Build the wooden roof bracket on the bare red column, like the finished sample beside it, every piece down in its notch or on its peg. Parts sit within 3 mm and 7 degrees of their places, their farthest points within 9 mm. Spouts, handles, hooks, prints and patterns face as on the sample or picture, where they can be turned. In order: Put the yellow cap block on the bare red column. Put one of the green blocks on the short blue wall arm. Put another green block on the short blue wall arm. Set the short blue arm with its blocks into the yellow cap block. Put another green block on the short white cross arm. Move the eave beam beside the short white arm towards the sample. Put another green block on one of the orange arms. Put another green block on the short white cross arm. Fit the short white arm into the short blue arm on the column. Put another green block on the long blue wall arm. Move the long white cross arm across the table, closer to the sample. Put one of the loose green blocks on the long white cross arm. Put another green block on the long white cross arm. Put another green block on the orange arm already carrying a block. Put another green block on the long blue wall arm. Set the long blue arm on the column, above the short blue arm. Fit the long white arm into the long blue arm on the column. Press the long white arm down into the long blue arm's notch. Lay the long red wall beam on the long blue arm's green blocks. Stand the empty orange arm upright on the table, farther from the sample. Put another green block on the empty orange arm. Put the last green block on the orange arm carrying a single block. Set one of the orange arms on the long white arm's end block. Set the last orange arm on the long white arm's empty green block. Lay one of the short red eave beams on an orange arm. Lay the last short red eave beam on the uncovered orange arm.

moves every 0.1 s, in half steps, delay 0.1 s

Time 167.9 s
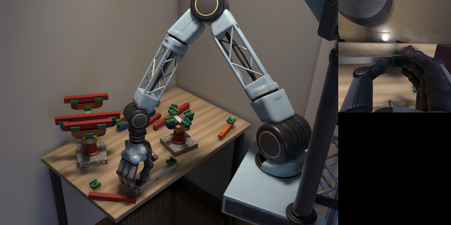C535 R476799562501599485430490430040t500476675i530532678m500539679r470532678e539638603

Rt500498501m500501499
Rt500501502m500499499
Rm500498499
hold
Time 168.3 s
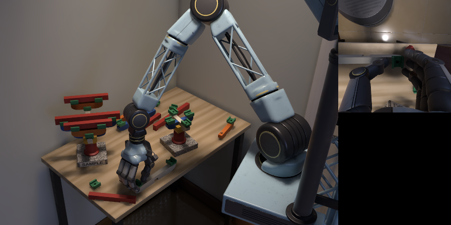C535 R476799562501599485430490430044t500474676i530532678m500541678r470532678e539638603

hold
hold
R499482502
R495466502e524488506
R476460503
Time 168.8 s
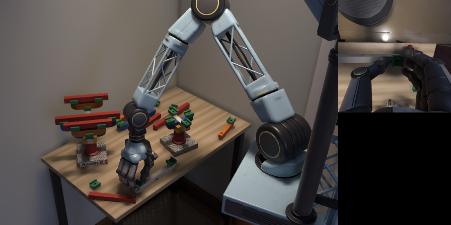C535 R476795562500599485430490430043t500475676i530532678m500541678r470532678e541636603

R457466504
R451478503
R460490504
R476496503
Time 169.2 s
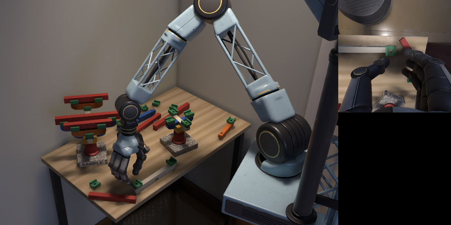C535 R467790563501599485430490430043t500475676i530532678m500541678r470532678e540638604

R488498501
hold
R500500500
hold
hold
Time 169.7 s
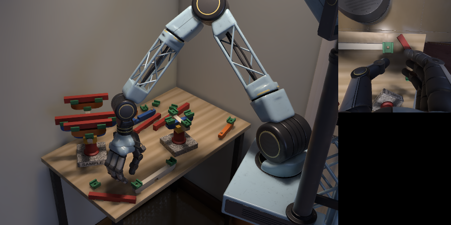C535 R465790563501599485430490430043t500475676i530532678m500541678r470532678e540638604

R494500494500504500500t500493500i500499500m500490500r500498500
R487500491502512501500t500491500i500500499m500491500r500499500
R479500484502526501500
R474500482504540502500i500501500
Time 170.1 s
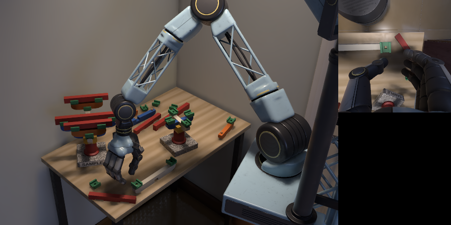C535 R463790561499599486423490437041t500468676i530531678m500533678r470531678e538637601

R468500479504552500500
R464500479504560500500
R460500481506564501500
R460500486506562501500
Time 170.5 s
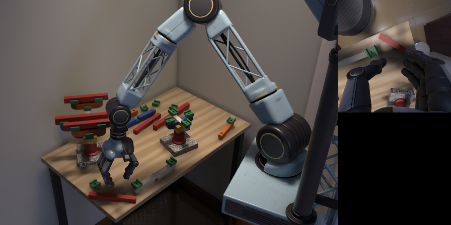C535 R455790557494599490404492474043t500466676i530532678m500532678r470531678e530632586

R459498487506562501500e468488433
R458500494504562500500e467494438
R457502500504562500500e466498437
R456502502505562498500e465502438
